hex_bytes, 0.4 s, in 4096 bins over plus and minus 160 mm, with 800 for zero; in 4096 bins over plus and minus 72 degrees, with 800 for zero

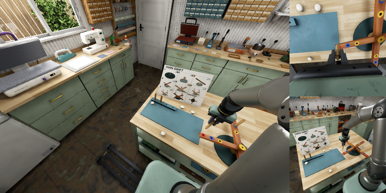R 407 533 285, 0 100 1, 85 0 -52, 15. Base. Camera 727, 0 73 69, 100 0 0

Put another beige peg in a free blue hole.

708A7C8E8800800800FFB800800800
